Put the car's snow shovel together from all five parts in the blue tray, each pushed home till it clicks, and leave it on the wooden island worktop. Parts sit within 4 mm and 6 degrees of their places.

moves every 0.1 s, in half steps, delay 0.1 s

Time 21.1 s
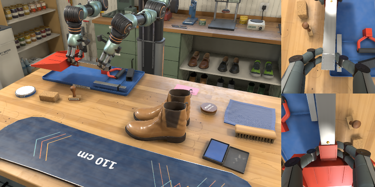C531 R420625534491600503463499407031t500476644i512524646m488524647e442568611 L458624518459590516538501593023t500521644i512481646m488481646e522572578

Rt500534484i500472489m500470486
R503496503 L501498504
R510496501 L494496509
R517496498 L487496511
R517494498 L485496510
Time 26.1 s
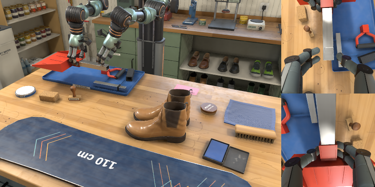C531 R422625533490599503462499407031t500476644i512524646m488524646e443566611 L463619516465592514554508584039t500529646i512472647m488473647e523572578

R505496505499504502500 L584540481474562489500
R505496505500506500500 L583544483478562488500
R503494505500508500500 L584542487481564487500
R500496506499510502500 L584538489483564487500
R502496509499510502500 L586536490485564486500
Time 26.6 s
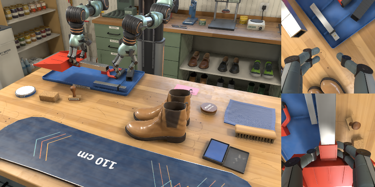C531 R423625533491599503456499410031t500476644i512524646m488524646e443567611 L487631511483598511593512536039t500529646i512472647m488473647e531577578

R504496507500510500500 L585532492490564485500
R502496507498512499500 L589532493492568485500
R502498507498512499500 L588530495496568484500
R502498507500512500500 L588526497498566485500
R502496507499512502500 L587524501502566484500
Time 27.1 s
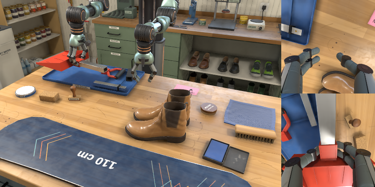C531 R423626534492600503447498415031t500476644i512524646m488524646e444568611 L511640508503600509597499475039t500529646i512472647m488473647e539581578

R502496507499510502500 L589522501505566483500
R504496507500508500500 L586516503507564483500
R502496507500508500500 L588514503510566484500
R500496506499508502500 L588512505515564483500
R501496504499506502500 L581510505516560486500
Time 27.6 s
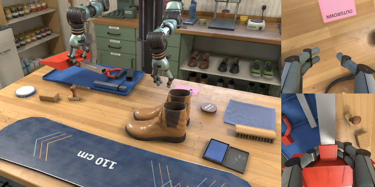C531 R424626535492600503440498420031t500476644i512524646m488524646e444569612 L535645508524597509564492423039t500529646i512472647m488473647e547584579

R501496504500506500500 L573508505516554486500
L562504506516546488500
R500496506500504500500 L550500507513538489500
L537498508510528492500
L521498506505516495500
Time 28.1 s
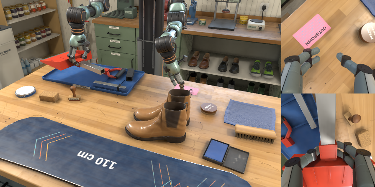C531 R424626535492600503437498423031t500476644i512524646m488524646e444569612 L552647509537592510528499404039t500529646i512472647m488473647e552586580

R501494504501502502500
L499498504500500500500
R499496504500500500500
L499496502
hold
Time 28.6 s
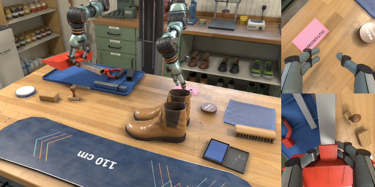C531 R424626535492600504436498423031t500476644i512524646m488524646e444569612 L553647509538592510525500403039t500529646i512472647m488473647e553586580

R500494506 B500500499
B498500493
B495501481
B492501468
B489502455
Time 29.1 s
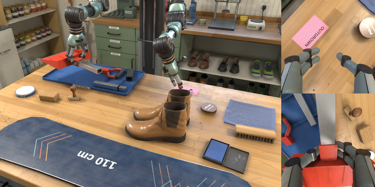C531 R418626541492600504432498427031t500476644i512524646m488524646e442569617 L545647508538592508520500402039t500529646i512472647m488473647e549586580

B486502445
B483503437
B481503430
R503494505 B481504426
B481504425
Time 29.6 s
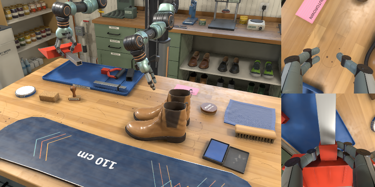C531 R394626576494600506416498445031t500476644i512524646m488524646e436569643 L509647513539592498496500400039t500529646i512472647m488473647e530586581

B482504427
B483503431
B484503437
B486503445
B489502456
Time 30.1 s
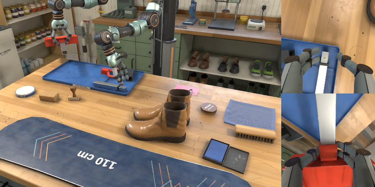C531 R379626616496600507405498468031t500476644i512524646m488524646e436569670 L475647526538592488471500404039t500529646i512472647m488473647e512586586

B492501468
B495501480
hold
hold
hold
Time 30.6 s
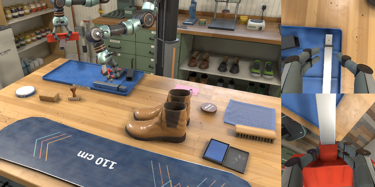C531 R377626626496600507403498474031t500476644i512524646m488524646e437569677 L467647530537592486465500406039t500529646i512472647m488473647e508586589

hold
hold
Lt500498500i500503500m500502500
L503500505t500496499i500504499m500503499
L501506502t500499500i500502500m500501500
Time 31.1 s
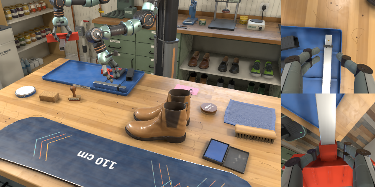C531 R377626626496600507403498474031t500476644i512524646m488524646e438569677 L467647530537592486465500406036t500527646i512474647m488474647e508586589

L501508502t500495499i500504499m500504499
L503508503t500499500i500501500m500501500
L505508505
L503508505i500499500
L503506503
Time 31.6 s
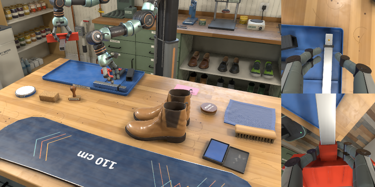C531 R377626626496600507403498474031t500476644i512524646m488524646e438569677 L467650531537592486465500406032t500525645i512476646m488476646e508586589

L503506503
L503508503
L501510502
L501508502
L503508505
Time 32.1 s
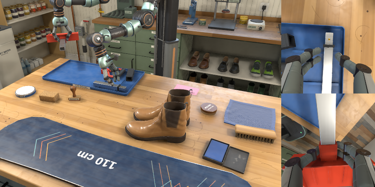C531 R377626626496600507403498474031t500476644i512524646m488524646e438569677 L467653531537592486465500406032t500525645i512475646m488476646e507586589

L503508505
L503508503
L503508503
L501506502
L501508502
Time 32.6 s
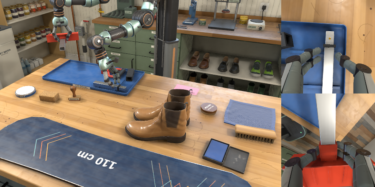C531 R377626626496600507403498474031t500476644i512524646m488524646e438569677 L467656531537592486465500406032t500525645i512475646m488476646e506585589

L503508503
L503508505
L501506504
L501502502
hold
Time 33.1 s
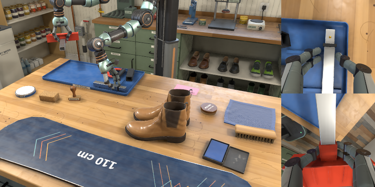C531 R377626626496600507403498474031t500476644i512524646m488524646e438569677 L467659531537592486465500406032t500525645i512475646m488476646e506585589

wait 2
Lt500496500i500505500m500504500
hold
Lt500496500m500504500
Lt500496500i500505500m500504500
Lt500496500i500505500m500504500
Lt500501500i500500501m500504500
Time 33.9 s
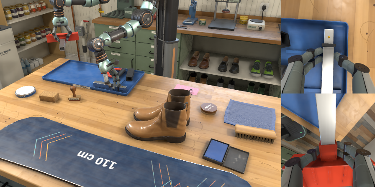C531 R377626626496600507403498474031t500476644i512524646m488524646e438569677 L467659531537592486465500406023t500521646i512481647m488480647e506585589

Lt500492497i500506498m500505498
Lt500478490i500516493m500515494
Lt500466482i500526488m500524489
Lt500465480i500528487m500526488
L503488503m500527487
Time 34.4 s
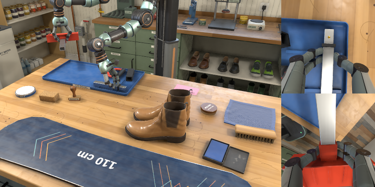C531 R377626626496600507403498474031t500476644i512524646m488524646e438569677 L467659531537592486465500406019t500518644i512482646m488482646e506585589

L503478505i500528487
L503464503
L503450503
L503446503
L501448502
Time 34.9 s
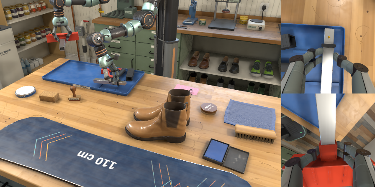C531 R377626626496600507403498474031t500476644i512524646m488524646e438569677 L468650531537592486465500406019t500518644i512482646m488482646e508587589

L501464502
L501482502
hold
hold
L501496504499498502500
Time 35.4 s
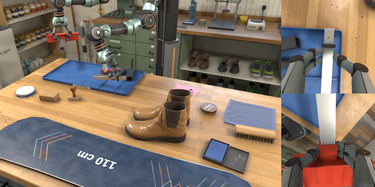C531 R377626626496600507403498474031t500476644i512524646m488524646e438569677 L467645531537592486465500406019t500518644i512482646m488482646e509587589

R501494504500498500500 L489490510497486505500
R500494506500496500500 L477486517491472510500
R498494506502494501500 L463478523488458515500
R498496508502494501500 L455474527485448519500
R498494508501492502500 L450468532485442519500
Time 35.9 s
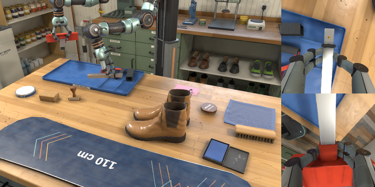C531 R376626626496600507405498470031t500476644i512524646m488524646e437568677 L459642535531594488495489401019t500518644i512482646m488482646e506586590

R500494508502490501500 L453468535487440519500
R500494506500488500500 L452466533488438520500
R498492508500490500500 L454468533489440518500
R496494507502490501500 L454466533491438518500
R496494507501488502500 L454466533493438517500
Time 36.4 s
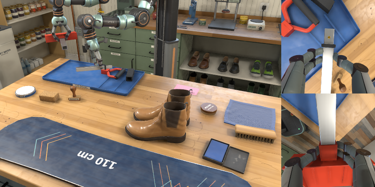C531 R375625627495600507408498461031t500476644i512524646m488524646e437569678 L446634543520598492552483416019t500518644i512482646m488482646e500584593

R498494508501490502500 L454466533493436517500
R498494508502490501500 L457472536494436515500
R498492508502490501500 L457476536496436515500
R498494508500492500500 L457480536498436516500
R500494506500494500500 L457486536500436515500
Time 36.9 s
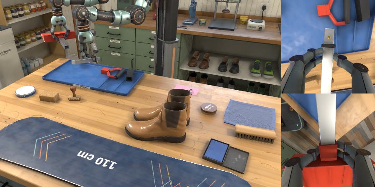C531 R373625629494600507412498453031t500476644i512524646m488524646e436569679 L432627552509600496592491461019t500518644i512482646m488482646e495581597

R500494506502494501500 L457490536501436513500
R500494506501494502500 L459490539503436513500
R498494506501494502500 L459488539505436512500
L458488540505434512500t500468482i500529486m500528487
R501494504500496500500 L460488539506436510500
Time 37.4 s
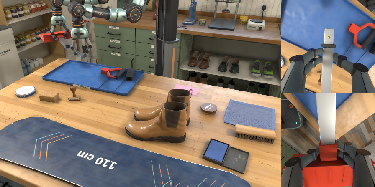C531 R372625629493600507414498448031t500476644i512524646m488524646e436569679 L420625562498600502598501521019t500518644i512482646m488482646e490579601

L460488539508438508500
R503494505502498501500 L463486538508444508500
L466488543507454506500
L469492546505468503500
L476494541503484503500
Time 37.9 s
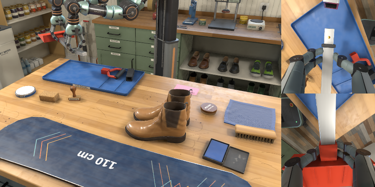C531 R372625630493600507415498447031t500476644i512524646m488524646e436569679 L409623573491599506578504563019t500518644i512482646m488482646e485576606

L483494531
L493496517
hold
R504496501
hold
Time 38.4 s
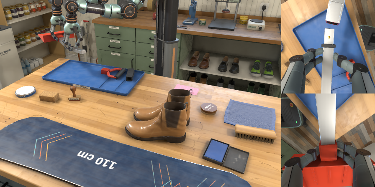C531 R372625630493600507415498447031t500476644i512524646m488524646e436569679 L406623577490599506576504565019t500518644i512482646m488482646e484576608

hold
hold
L499496510501500498500
L496498515
L494498515
L497498510498500499500
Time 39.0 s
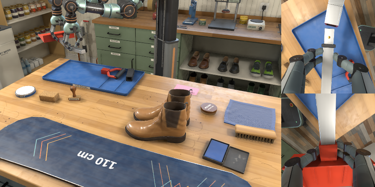C531 R372625629493600507415498447031t500476644i512524646m488524646e436569679 L405623579491599507576503565019t500518644i512482646m488482646e483574609

L500494506
L503492503
L504490501
L506488502
L505490503
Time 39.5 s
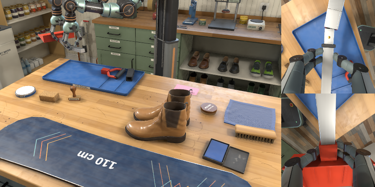C531 R372625629493600507415498447031t500476644i512524646m488524646e436569679 L404622580491599506576503565019t500518644i512482646m488482646e482574609

L507494506
L509496506
L509496506
L504498507
L500498508502502501500
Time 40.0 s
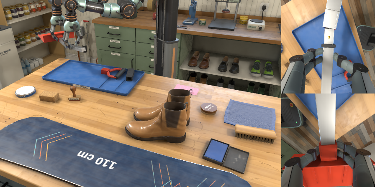C531 R372625630494600507415498447031t500476644i512524646m488524646e436569679 L406621581491599506576503565019t500518644i512482646m488482646e483575610

L494502507507508504500
L491508504512514509500
L492512500514516510500
L492510498512516509500
L493504502508512508500
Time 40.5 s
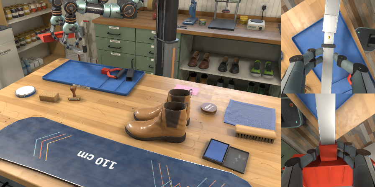C531 R372625630494600507416498446031t500476644i512524646m488524646e436569679 L403623582486598516582502557019t500518644i512482646m488482646e483574606

R503494503 L497500505507506506500
hold
hold
hold
L503498503
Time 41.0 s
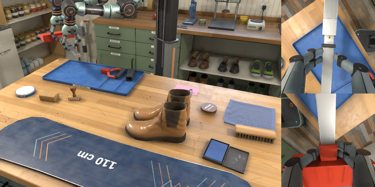C531 R372625630493600507415498447031t500476644i512524646m488524646e436569679 L401624582484597520584503553019t500518644i512482646m488482646e483573605

R504496501
R507496496 L497496510
R513494489 L493496517
R514494487 L495496517
R513496489 L496498514
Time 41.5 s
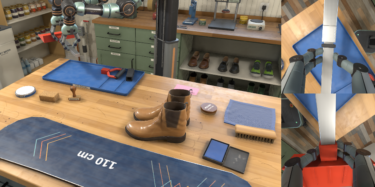C531 R373625628493599508415498447031t500476644i512524646m488524646e436568678 L400624584484597520584503554019t500518644i512482646m488482646e482572606

R514494487 L495496517
R517494484 L492496521
R517494484 L492496523
Lt500467481i500528487m500527488
hold
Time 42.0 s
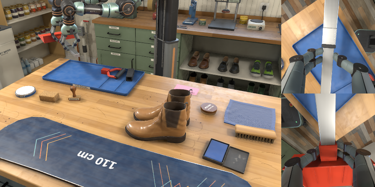C531 R373625627493599509415498447031t500476644i512524646m488524646e436567677 L400625584485597519584503554019t500518644i512482646m488482646e482572606

hold
R513492491 L500494515
R509492498 L504494509
R505494505 L506496502
R502496509 L507498496
R500496508 L507498496
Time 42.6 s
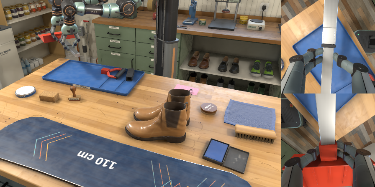C531 R373625627493600507415498447031t500476644i512524646m488524646e436568678 L400624584484597520585503553019t500518644i512482646m488482646e482573606

hold
R500494508
hold
Lt500474487i500522491m500521491
Lt500491497i500508498m500507498
R502496507 L507498498t500501500i500499500m500499500
R503496505 L504498499t500502500i500498500m500498500
R503496503 Lt500503500i500497500m500497500
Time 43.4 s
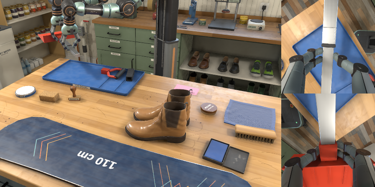C531 R373625628494600507415498447031t500476644i512524646m488524646e436568678 L400624584484597520585503553022t500520645i512480647m488480647e482573606

Lt500503500i500496500m500496500
L504492501t500512500i500488500m500488500
L504470501
L509450496m500492500
L533456471500502500500t500504501
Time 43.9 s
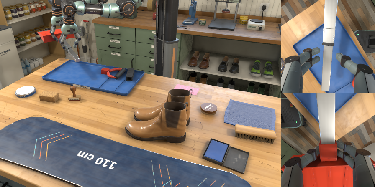C531 R373625628493599508415498447031t500476644i512524646m488524646e436568678 L400620583484597520584503554045t500531645i512469647m488469647e482572606

L558476445499502502500
L576500432499502502500
L588514426498504501500
L593516430496506501500
L596514437496508501500
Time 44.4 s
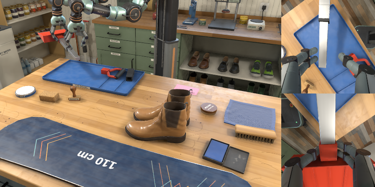C531 R373625628493599508415498447031t500476644i512524646m488524646e436568678 L418618567483597519586505551049t500534646i512467647m488468647e496582596

L600510444494510500500
L602506451490514497500
L605508462489518495500
L609514473489520495500
L605528495489524495500
